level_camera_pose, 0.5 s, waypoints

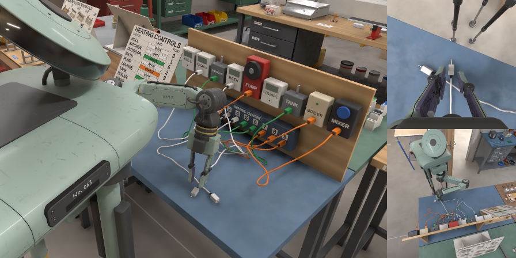R 46 655 780, -10 97 -22, -91 0 42, 26. Base. Camera 1558, 3 52 85, 100 -5 0
R512664445490597478409500542026 B500500500

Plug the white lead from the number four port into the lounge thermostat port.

R511666443489597477410500543026
